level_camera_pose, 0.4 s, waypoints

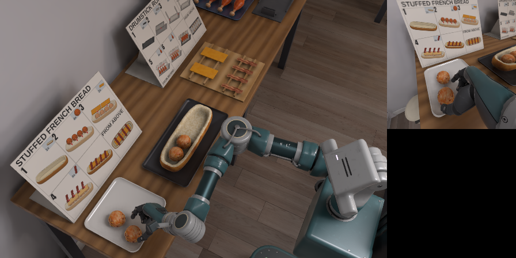R -148 1152 433, -59 78 -22, -34 0 94, 43, tips 15 7 125, 15 86 126, 6 44 74, -10 40 66, -21 40 60. Base. Camera 1212, 2 82 58, 100 -3 0
R463788358441578478466500594043t500500500i500500500m500500500r500500500l500500500 B500500500

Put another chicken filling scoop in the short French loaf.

R460795357441578479466500594043
